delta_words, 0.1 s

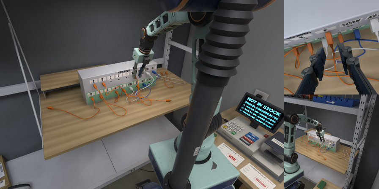R -13 426 852, -19 93 31, 86 1 50, 30. Camera 583, 2 56 83, 100 -4 0

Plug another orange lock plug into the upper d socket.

R right 9 up 11 near 20 tipnear 8 cw 7 tipright 6
